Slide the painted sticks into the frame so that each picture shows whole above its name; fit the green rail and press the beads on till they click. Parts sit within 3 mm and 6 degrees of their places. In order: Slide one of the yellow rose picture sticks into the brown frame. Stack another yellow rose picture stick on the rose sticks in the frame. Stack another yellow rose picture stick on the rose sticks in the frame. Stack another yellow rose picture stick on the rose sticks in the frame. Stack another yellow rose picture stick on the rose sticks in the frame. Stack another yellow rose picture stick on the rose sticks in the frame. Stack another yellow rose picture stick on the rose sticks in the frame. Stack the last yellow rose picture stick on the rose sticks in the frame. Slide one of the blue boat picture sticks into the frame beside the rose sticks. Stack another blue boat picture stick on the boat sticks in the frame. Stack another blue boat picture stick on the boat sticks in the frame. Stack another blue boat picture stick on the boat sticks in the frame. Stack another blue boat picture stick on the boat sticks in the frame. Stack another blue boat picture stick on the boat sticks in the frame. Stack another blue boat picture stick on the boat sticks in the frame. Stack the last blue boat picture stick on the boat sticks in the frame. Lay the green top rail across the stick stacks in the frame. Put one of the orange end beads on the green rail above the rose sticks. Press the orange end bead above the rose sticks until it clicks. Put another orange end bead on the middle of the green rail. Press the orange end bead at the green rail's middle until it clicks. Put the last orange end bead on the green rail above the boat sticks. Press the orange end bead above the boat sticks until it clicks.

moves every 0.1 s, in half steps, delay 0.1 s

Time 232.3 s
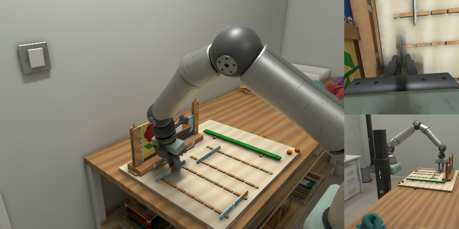C523 R502641457519596520574500432020e533527389

R500500500500500500480
R500500500
hold
hold
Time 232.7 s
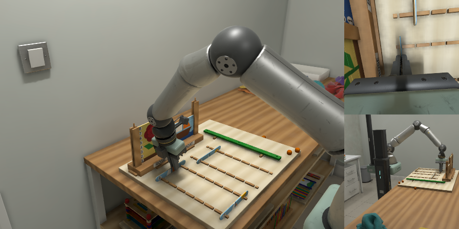C523 R502641457519596520573500432003e532527389

hold
hold
R500472500
R501440504
R504416516
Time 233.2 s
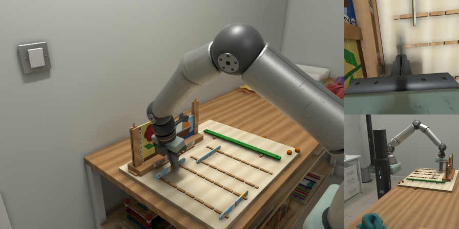C523 R502637457519596520574500432003e533526388

R506406528
R510404543
R515410554
R517418566
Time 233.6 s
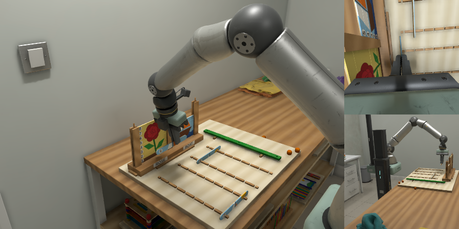C523 R503616464519596520574500432003e541518389

R518424573
R518432579e510504537
R520440584e506512543
R522450590
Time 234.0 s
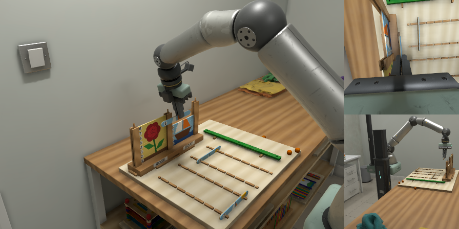C523 R507602478519596520573500432003e545516396

R524460594
R519476583501500502500
R514492563
R509498535
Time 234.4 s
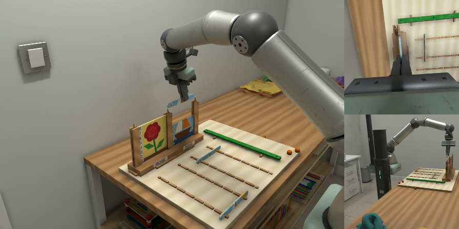C523 R512593498519596520573500432003e546522409

R504500511
R500500500
hold
R500502500
R500516500
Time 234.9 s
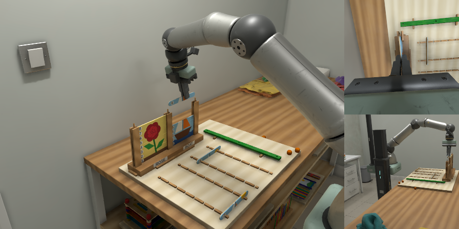C523 R513592502518596520574500432003e547524413

R500534500
R498542501
R498544501
R500554500
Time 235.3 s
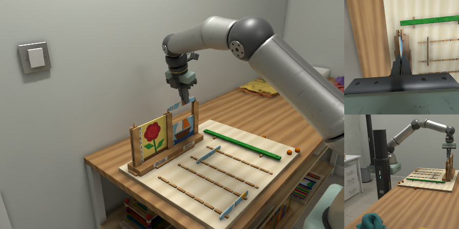C523 R512598503518596520573500432003e546525413

R500560500
R500550500
R500536500
R500520500
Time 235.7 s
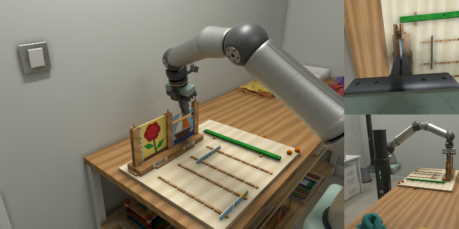C523 R513610503519596520573500432003e543528414

hold
hold
R500500500500500500517
hold
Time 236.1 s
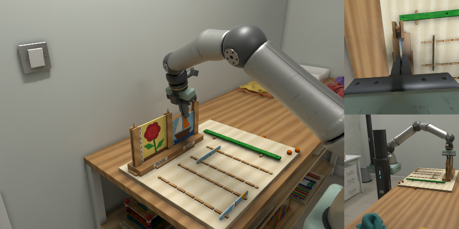C523 R513613503518596520573500432003e543529415

hold
hold
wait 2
R501472497
R503448490
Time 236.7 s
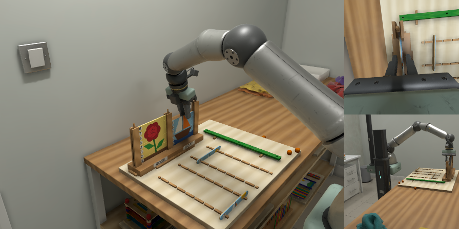C523 R513612502519596520573500432020e543529415

R514450460
R526472430e516442436
R534498412
R537524408
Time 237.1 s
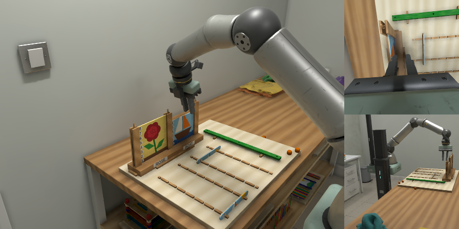C523 R517604492518596521574501432020e546520406

R537534408
R536534406
R536534404
R536534406
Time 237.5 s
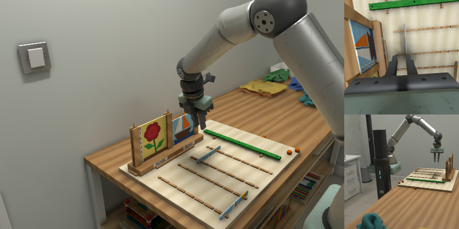C523 R525611471518596521574501432020e552509392

R536534406
R536534406
R536534406
R536534406
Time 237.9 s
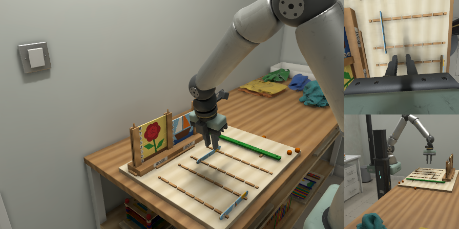C523 R533619450518596521574501432020e558503382

R535534407e516486457
R535534407
R536534406
R536534411
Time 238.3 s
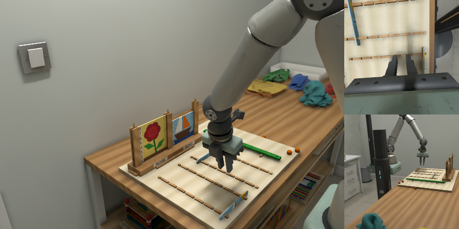C523 R541626429518596521574501432020e562499372

R530532424
R522524442
R512512470
R503504490
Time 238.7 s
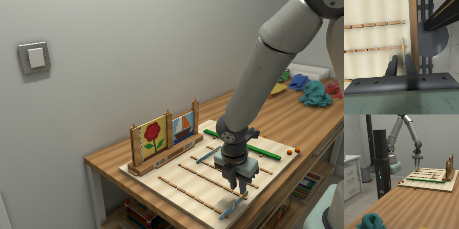C523 R548632414518596521574501432020e564498366

hold
hold
R500526500
R500550500
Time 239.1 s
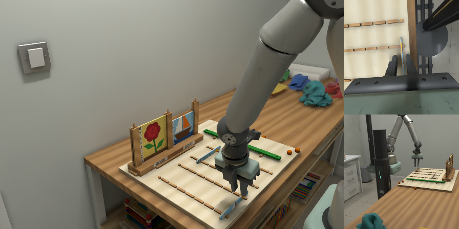C523 R548633414518596520574500432020e564498365

R500542500
R500522500
R500508500
hold
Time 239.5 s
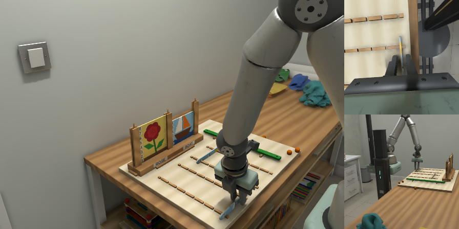C523 R548641414519596520574500432020e556503367

hold
R500500500500500500480
hold
hold
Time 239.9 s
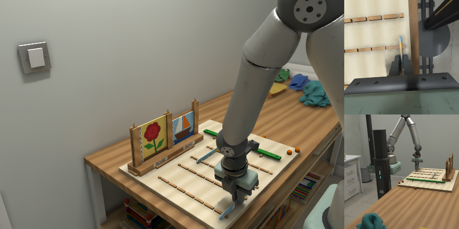C523 R548641414518596520574500432003e555503367

hold
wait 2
R500474500
R498446505
R493426520
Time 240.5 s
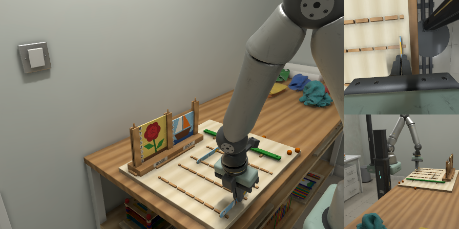C523 R548637414518596520574500432003e558502367

R486420540
R478422558
R473430568
R470438576
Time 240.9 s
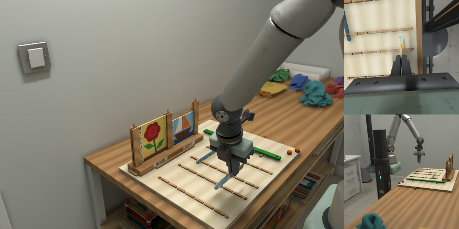C523 R545622422518596520574500432003e572495368

R469444581e487506516
R468450583
R466456584
R466460588
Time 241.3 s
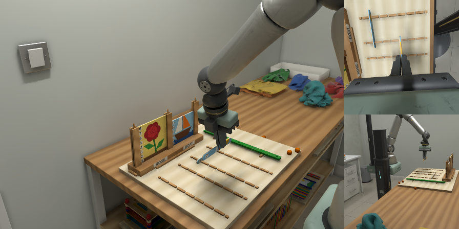C523 R537608441519596520573500432003e570495372

R466462588
R466466588
R464468589
R465472591
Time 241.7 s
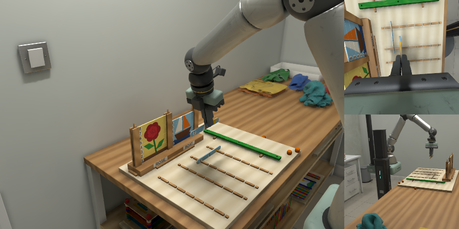C523 R530600459519596520573500432003e562500380

R465476591
R463478592
R464482594
R464486596
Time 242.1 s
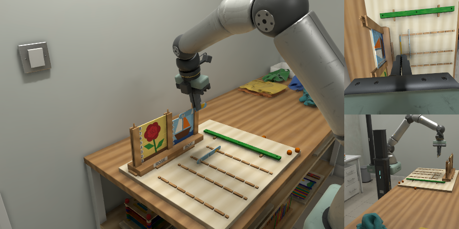C523 R521594481519596520573500432003e553509393

R465490593
R470496578
R476500559
R486500531
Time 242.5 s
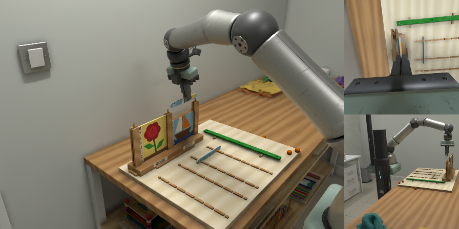C523 R514592500519596520573500432003e546521408

R495500510
R500498500
hold
R500504500
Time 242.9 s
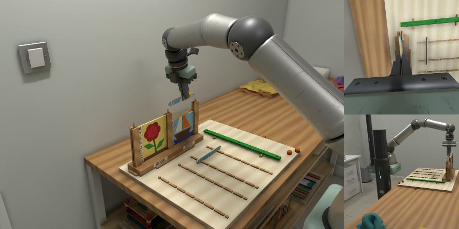C523 R513592503519596520573500432003e545525412

R500520500
R500538500e487512499
R499548498
R500552500
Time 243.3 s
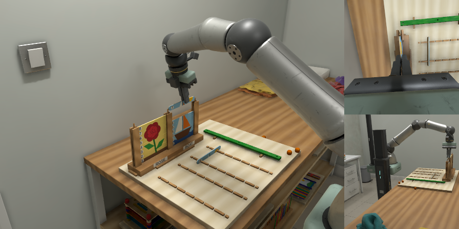C523 R513597503519596520573500432003e544526412

R500548500
R500542500
R500524500
hold
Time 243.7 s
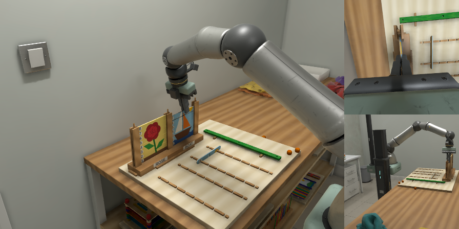C523 R513608502519596520573500432003e542529413

hold
R500500500
R500500500500500500517
hold
hold
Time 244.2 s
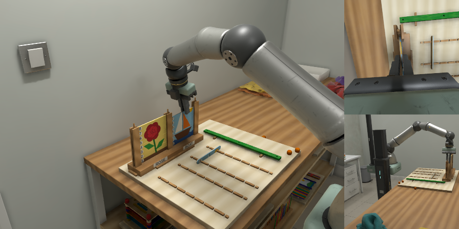C523 R513608503519596520573500432020e542529413

hold
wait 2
R500474500
R504452494
R525460477
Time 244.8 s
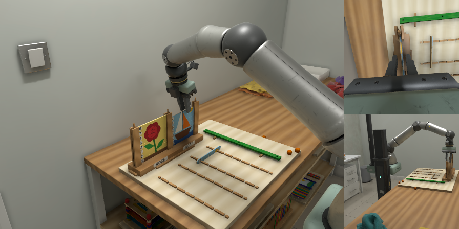C523 R513604502518596520573500432020e542528413

R546488458
R552524452
R552556452
R548576458
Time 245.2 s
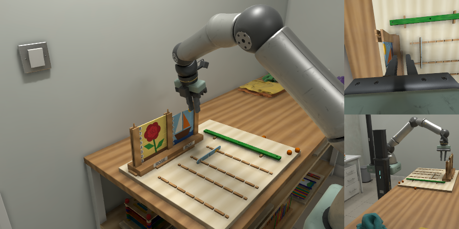C523 R521603495518596521573501432020e547519405

R545580461e494498485
R544582464
R542580464
R536568471
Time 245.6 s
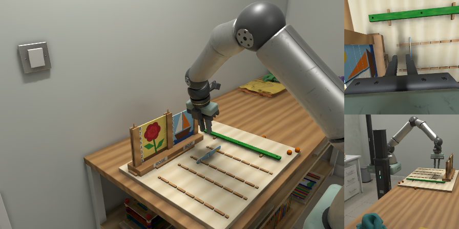C523 R531621486518596520574500432020e547517402

R524554480
R513530490
hold
hold
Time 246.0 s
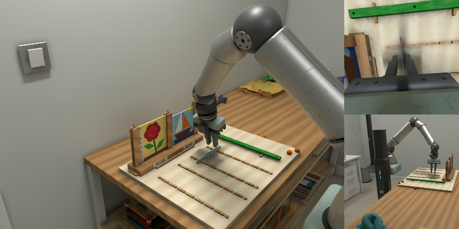C523 R537633482518596520573500432020e546518403

hold
R500526500
R500550500
R500542500
R502522499
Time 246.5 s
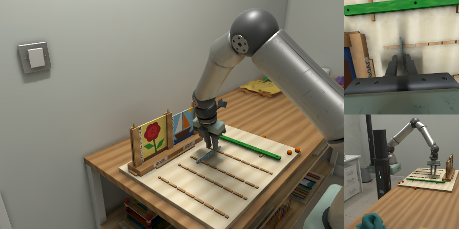C523 R537638482519596520573500432020e544521405

R500508500
hold
R500500500500500500480
hold
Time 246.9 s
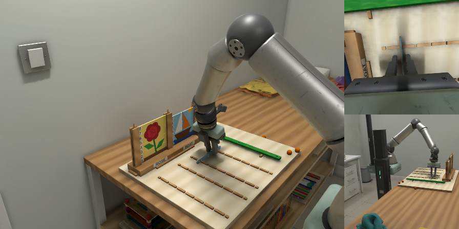C523 R537641482519596520573500432020e543523406

hold
hold
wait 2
R500472500
R498440501
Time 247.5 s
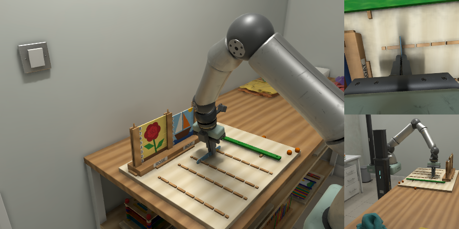C523 R537641482519596520573500432003e543523406

R492414507e520466473
R482400515
R474398521
R467402530
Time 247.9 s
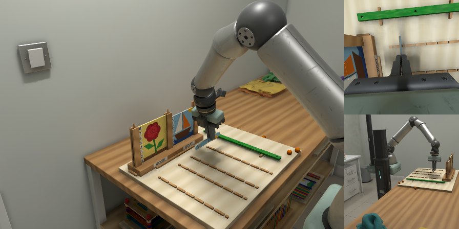C523 R535624483518596520573500432003e548516401

R459408538
R452414542
R444424550
R438436554
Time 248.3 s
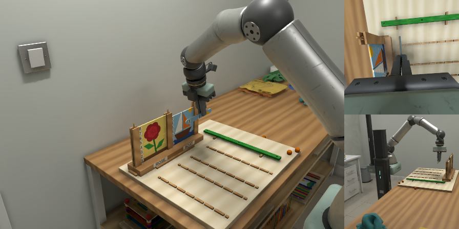C523 R528605490519596520573500432003e550514402

R441458551
R452480542
R471494524
hold
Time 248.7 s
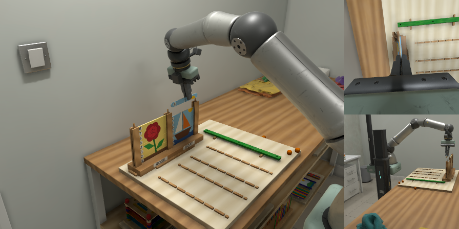C523 R514592502519596520573500432003e546524411

R500500500
hold
R500504500
R500514500
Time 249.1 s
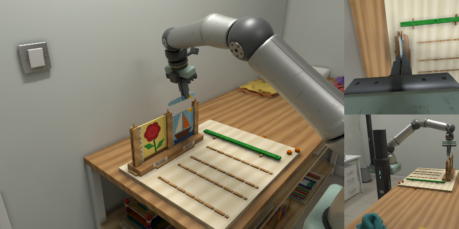C523 R513592502519596520573500432003e545525412

R501528502
R500538500e487514499
R500540500e487514499
R500534500
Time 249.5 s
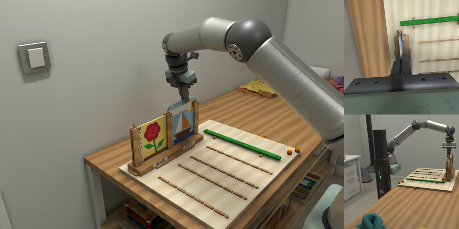C523 R513598503519596520573500432003e544526412

R500528500
R499516498
hold
R500500500
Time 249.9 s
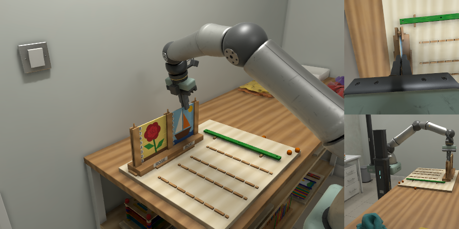C523 R513604503519596520573500432003e543528412

hold
R500500500500500500517
hold
hold
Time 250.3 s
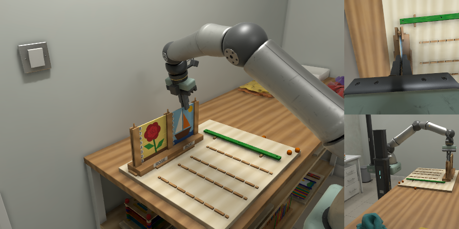C523 R513604503519596520573500432004e543528412

hold
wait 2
R500478500500508500512
R501458497499516503500
R511452489500526506500
